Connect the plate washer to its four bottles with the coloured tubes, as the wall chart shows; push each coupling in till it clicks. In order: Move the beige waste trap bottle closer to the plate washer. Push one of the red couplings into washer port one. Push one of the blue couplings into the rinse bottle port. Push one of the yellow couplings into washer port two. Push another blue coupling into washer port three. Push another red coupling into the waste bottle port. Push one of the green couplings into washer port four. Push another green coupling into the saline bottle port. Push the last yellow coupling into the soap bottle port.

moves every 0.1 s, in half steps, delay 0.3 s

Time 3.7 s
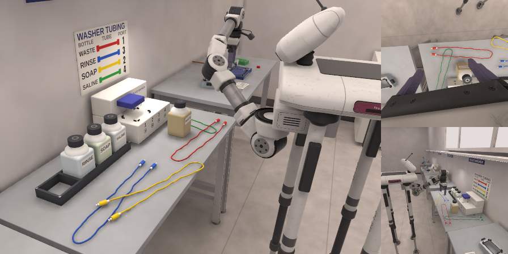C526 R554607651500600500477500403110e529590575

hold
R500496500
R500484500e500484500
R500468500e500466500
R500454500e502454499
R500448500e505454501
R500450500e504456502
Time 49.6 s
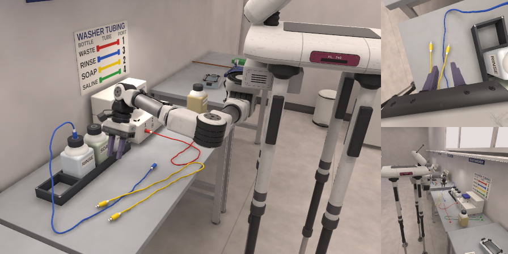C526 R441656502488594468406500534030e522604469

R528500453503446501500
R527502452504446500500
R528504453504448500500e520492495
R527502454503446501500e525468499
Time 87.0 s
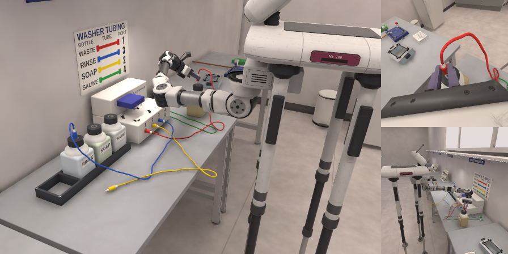C526 R517645704575554537545499411015e476630593

R500522500
R500528500
R500530500
R500528500498502501500
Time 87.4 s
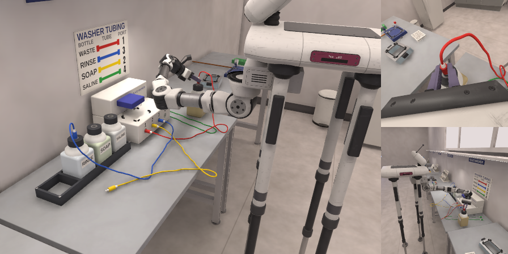C526 R518649704576554538545500411015e476632593

R500526500
hold
R502512499
R502506499
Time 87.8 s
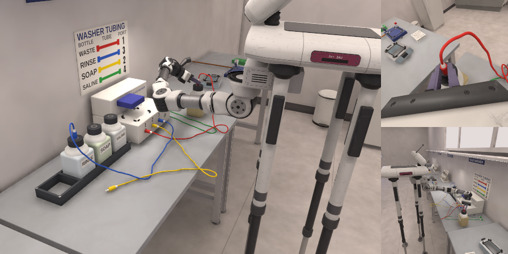C526 R517651704577552538544500410015e477635593

hold
hold
hold
hold
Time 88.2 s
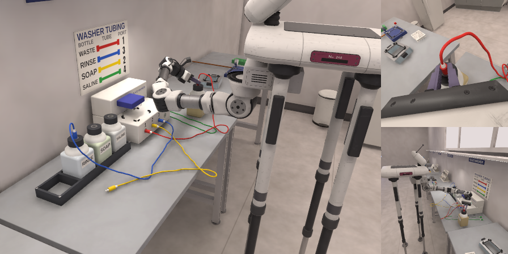C526 R517651704576553538544500410015e477634593

hold
R500506500498500501512
hold
hold
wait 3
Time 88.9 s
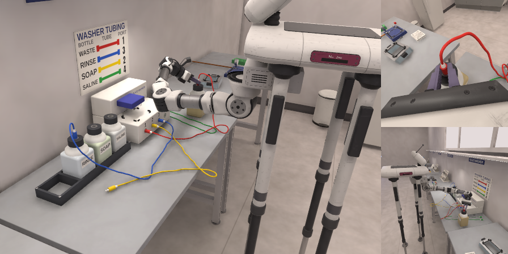C526 R517651704576553537544500410027e477634593

R499498498
R494494497
R483488491
R474482487
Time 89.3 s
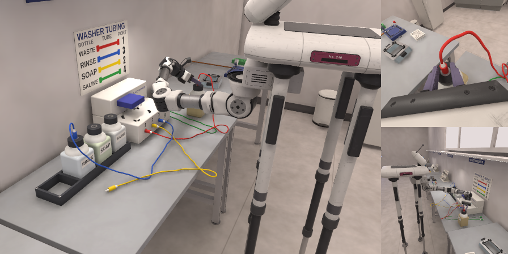C526 R517651704576554537544500410027e477634593

R468470484e489478490
R468458484e488468488
R474442487e491466493
R483428491e495460503
